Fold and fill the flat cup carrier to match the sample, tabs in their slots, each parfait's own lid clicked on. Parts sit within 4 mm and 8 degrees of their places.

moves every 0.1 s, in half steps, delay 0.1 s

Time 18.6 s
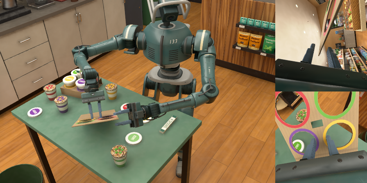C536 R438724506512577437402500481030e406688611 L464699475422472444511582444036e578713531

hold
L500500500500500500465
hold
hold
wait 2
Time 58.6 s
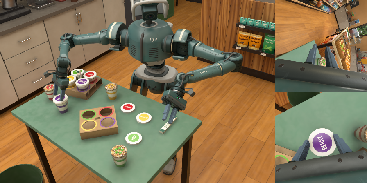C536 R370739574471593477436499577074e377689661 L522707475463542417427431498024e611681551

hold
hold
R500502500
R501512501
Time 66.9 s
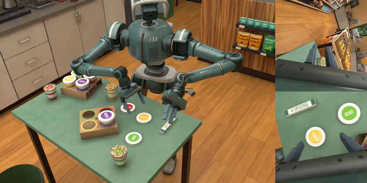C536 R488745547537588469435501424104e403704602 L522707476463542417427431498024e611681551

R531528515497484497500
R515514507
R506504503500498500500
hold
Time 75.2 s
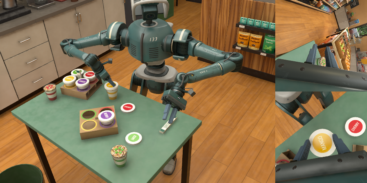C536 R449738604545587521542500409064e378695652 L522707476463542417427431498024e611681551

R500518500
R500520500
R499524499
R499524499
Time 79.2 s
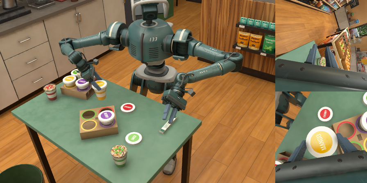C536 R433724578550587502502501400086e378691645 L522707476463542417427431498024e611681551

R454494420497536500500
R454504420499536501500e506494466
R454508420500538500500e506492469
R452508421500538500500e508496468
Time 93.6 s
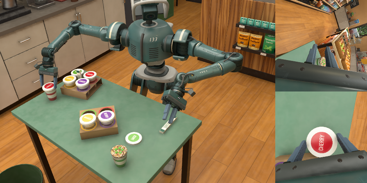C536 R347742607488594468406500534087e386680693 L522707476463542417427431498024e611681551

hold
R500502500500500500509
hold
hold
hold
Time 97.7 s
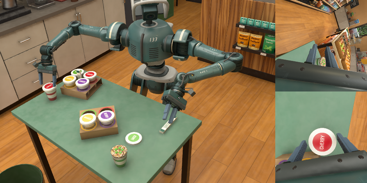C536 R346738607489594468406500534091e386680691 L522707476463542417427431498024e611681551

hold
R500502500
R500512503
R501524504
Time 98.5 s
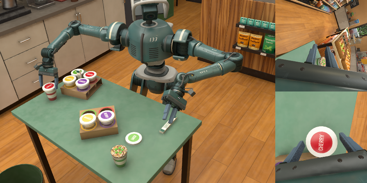C536 R347744608489594468406500534100e386680692 L522707476463542417427431498024e611681551

hold
R500500500500500500483
hold
hold
hold
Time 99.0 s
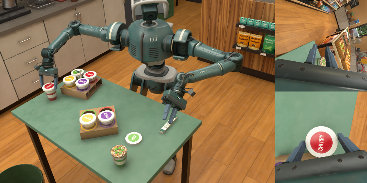C536 R347744608489594468406500534087e386680692 L522707476463542417427431498024e611681551

hold
R500500500500500500496
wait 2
R501484499
R506464497500498500500
R527452482500488500500
R553452469500476500500
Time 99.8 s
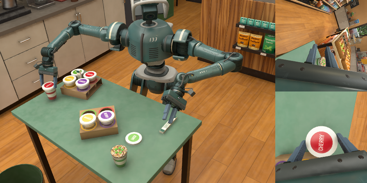C536 R347740608489594468406500534086e386680692 L522707476463542417427431498024e611681551

R573460458499468501500
R582468452500464500500
R586474451500464500500
R586474451500464500500
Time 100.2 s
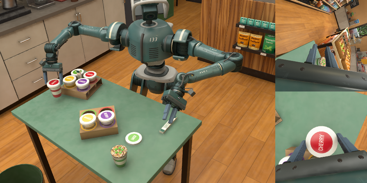C536 R361732600496594467401500513086e385681690 L522707476463542417427431498024e611681551

R586476451499462499500
R586476451499462499500
R585482452500462500500
R585486452500462500500
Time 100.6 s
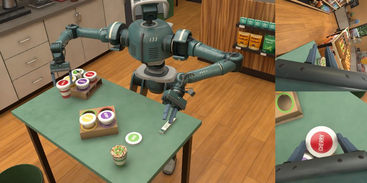C536 R379727589505594466401500485086e381683682 L522707476463542417427431498024e611681551

R586494454500462500500
R586498454500464500500e484502437
R585498452499464499500e489498433
R585496452499464499500e492504428
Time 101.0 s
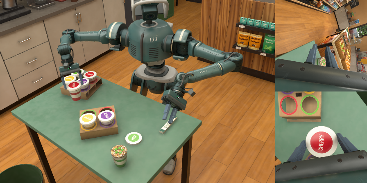C536 R398726579514594470409500458086e378686669 L522707476463542417427431498024e611681551

R586500454500462500500e495508422
R583498454500462500500
R580498457500464500500
R573498461500468500500
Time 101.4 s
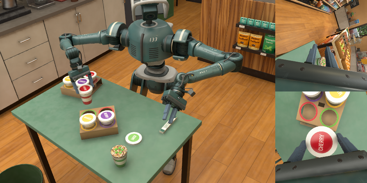C536 R416726569522594475424500435086e377687652 L522707476463542417427431498024e611681551

R554498470500476500500
R536498480499484499500
R519498491
hold
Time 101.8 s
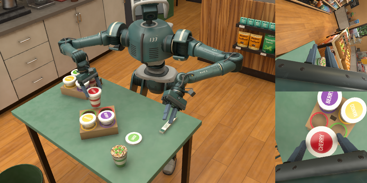C536 R428726562527594479438500422086e379688639 L522707475463542417427431498024e611681551

hold
hold
R512500492
R526500481
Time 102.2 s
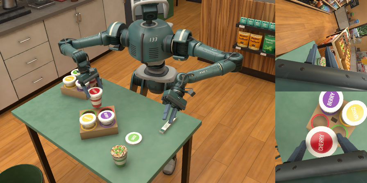C536 R429726562527594479438500421086e379688638 L522707476463542417427431498024e611681551

R547500466
R558502456
R552514462
R536526474
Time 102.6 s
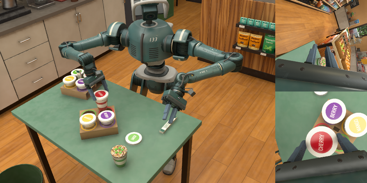C536 R439726554527594479438500421086e382689628 L522707475463542417427431498024e611681551

R519538488
R507540496
R500544500
R499542501
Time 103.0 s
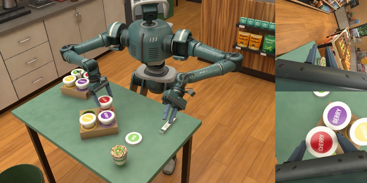C536 R443735552527594479438500421086e385692624 L522707476463542417427431498024e611681551

R499534501
R500524500
R500520500
R500516500
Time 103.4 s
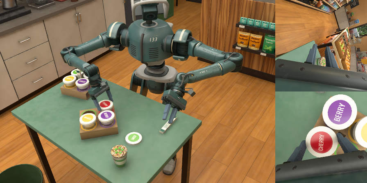C536 R443742552527594479438500421086e385696624 L522707476463542417427431498024e611681551

hold
hold
hold
R500498500
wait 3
R500500500500500500510
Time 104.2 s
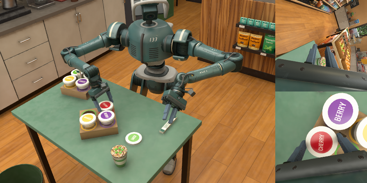C536 R443743552527594479438500421086e385697624 L522707476463542417427431498024e611681551

R500500500500500500509
hold
hold
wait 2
R499484501
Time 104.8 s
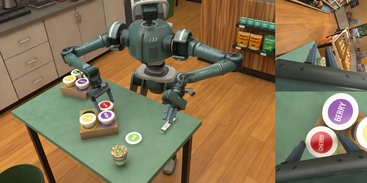C536 R443743552527594479438500421095e385697624 L522707476463542417427431498024e611681551

R497468500500502500508
R483452494496510498500
R472448488494518497500
R471458489496518496500
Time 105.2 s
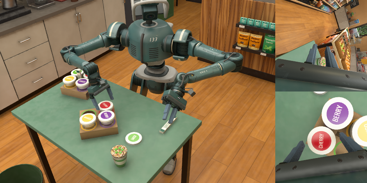C536 R442737551527594477436500423103e384694625 L522707475463542417427431498024e611681551

R478474491496514496500
R489488494497508497500
hold
hold
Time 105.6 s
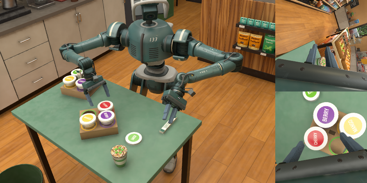C536 R437731549527592472428499430103e383692628 L522707476463542417427431498024e611681551

hold
B500502502
B501507507
R500500500 B502514515
B503520523
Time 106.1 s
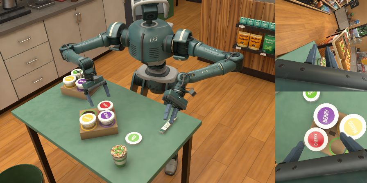C536 R438731548527592472429499430103e384692626 L524707475464542417427431497024e612681551

B503526530
B503531534
B503534537
B504534538
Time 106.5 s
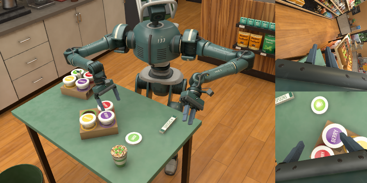C536 R456731537529592474435500424103e395692610 L547707471471542414428431491024e629681555

B504533537
B503530534
B502526529
B502520523
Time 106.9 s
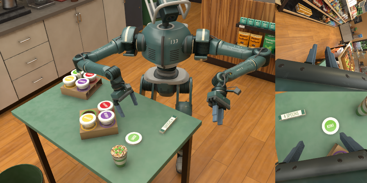C536 R480731524532592478443500418103e412692591 L579707469480542411429431483024e650681561

B502514516
B501507508
hold
hold
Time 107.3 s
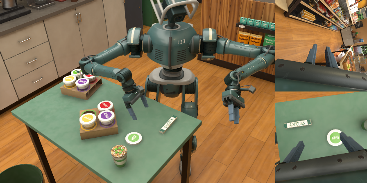C536 R492731520533592479448499415103e421692582 L593707470485542410430431480024e660681565

hold
hold
hold
hold
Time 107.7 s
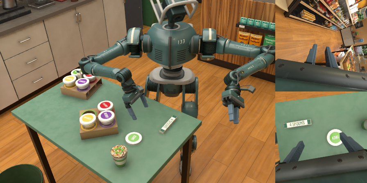C536 R492731520533592479448499415103e420692583 L593707470485542410430431480024e660681565

R492512494499506499500
R483526485497512497500
R471544478496520493500
R464556471493528490500
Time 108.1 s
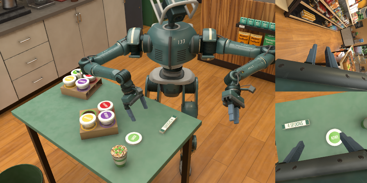C536 R490733519533592477444499417103e420693584 L593707470485542410430431480024e660681565

R458562468492530491500
R460558469493528493500
R468546475494522494500
R479530484496516496500
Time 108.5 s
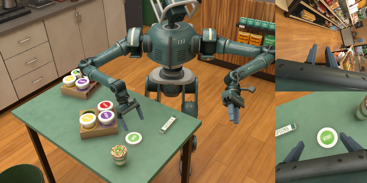C536 R482746512533588466428500430103e417699589 L593707470485542410430431480024e660681565

R490514493497508497500
R497504497
hold
hold
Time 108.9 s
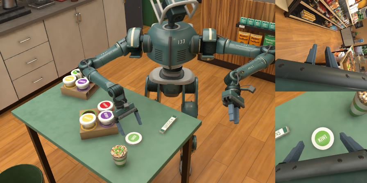C536 R479750510532587462423500436103e417701591 L593707470485542410430431480024e660681565

R504516496
R510534490
R512552489
R507558490
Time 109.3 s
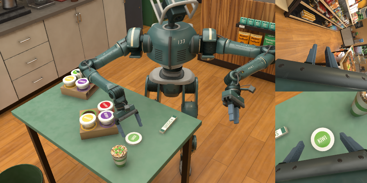C536 R480753509532587462424500436103e418702590 L593707470485542410430431480024e660681565

R503550494
R501532499
R500516500
hold
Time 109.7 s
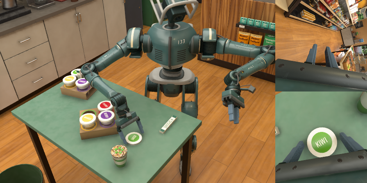C536 R481763508532587462424500435103e420707589 L593707470485542410430431480024e660681565

hold
R500500500500500500480
hold
hold
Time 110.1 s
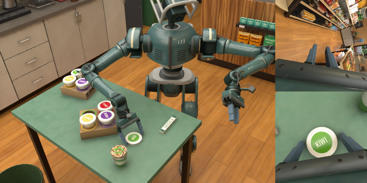C536 R481764508532587462424500435099e420707589 L593707470485542410430431480024e660681565

hold
hold
hold
R500480500
R497458497500502500500
